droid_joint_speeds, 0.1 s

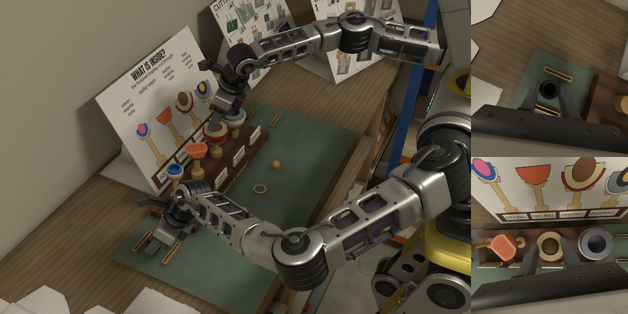R joints 95 -4 -102 46 -91 69 42, 617 36 147, 34 6 -94, 18 -98 0, 42. L joints 66 56 -78 80 58 -56 -139, 588 382 41, 49 9 -87, 17 -98 -1, 37. Torso joints 453. Base. Camera 54 1018 992, 35 -68 -65, -89 -46 0

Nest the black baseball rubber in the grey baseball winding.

[0.20, 0.47, 0.01, 0.74, 0.00, 0.12, 0.29, 0.61, 0.31, 0.09, 0.14, 0.28, 0.15, -0.47, -0.06, 0.71, -0.001, 0.000, 0.000, 0.00]
